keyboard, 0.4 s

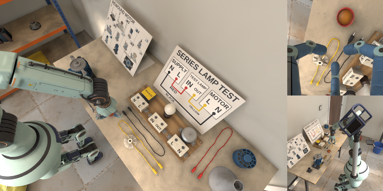R -166 731 245, -1 100 0, 83 0 56, 36, tips 0 -26 132, 23 13 132, -22 13 132. Base. Camera 865, 0 90 43, 100 0 0

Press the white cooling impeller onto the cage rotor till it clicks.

> d54 f52 s73 q36
